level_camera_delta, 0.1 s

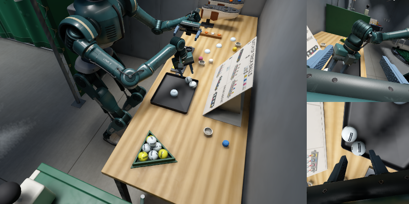R 193 714 861, 35 94 3, -93 35 -9, 51. L 177 545 977, -38 7 -92, -93 -3 37, 110. Base. Camera 794, 0 75 67, 100 0 0

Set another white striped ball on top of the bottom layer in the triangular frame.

R501504500500500500500 L500500500 B500500500
